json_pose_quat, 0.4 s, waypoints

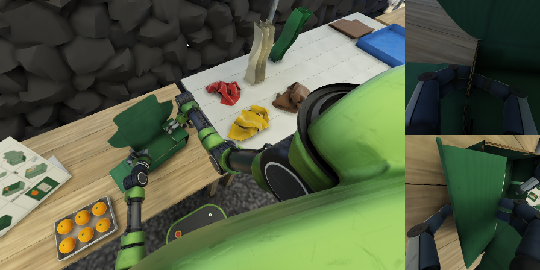R 587 -124 847, -11 64 -76, -23 73 64, 79, tips 0 -47 146, 12 50 135, -12 47 134. L 570 112 840, 78 24 -58, 27 -96 -3, 0, tips 0 5 127, 12 -7 131, -12 -9 130. Base. Head -29 60. Camera 85 -31 1670, 44 -24 -87, -48 -88 0
{"right": {"position": [0.587, -0.124, 0.847], "rotation": [0.012, 0.129, -0.930, -0.343], "gripper": 0.079, "thumb": [0.000, -0.047, 0.146], "index": [0.012, 0.050, 0.135], "middle": [-0.012, 0.047, 0.134]}, "left": {"position": [0.570, 0.112, 0.840], "rotation": [0.074, -0.880, -0.116, -0.454], "gripper": 0.000, "thumb": [0.000, 0.005, 0.127], "index": [0.012, -0.007, 0.131], "middle": [-0.012, -0.009, 0.130]}, "base": [0.000, 0.000, 0.000], "head": [-0.500, 1.052]}

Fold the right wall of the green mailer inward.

{"right": {"position": [0.587, -0.129, 0.826], "rotation": [0.016, 0.124, -0.935, -0.331], "gripper": 0.065, "thumb": [0.000, -0.050, 0.146], "index": [0.012, 0.032, 0.135], "middle": [-0.012, 0.032, 0.135]}, "left": {"position": [0.569, 0.112, 0.837], "rotation": [0.073, -0.882, -0.117, -0.450], "thumb": [0.000, -0.010, 0.116], "index": [0.012, 0.004, 0.126], "middle": [-0.012, 0.010, 0.114]}}
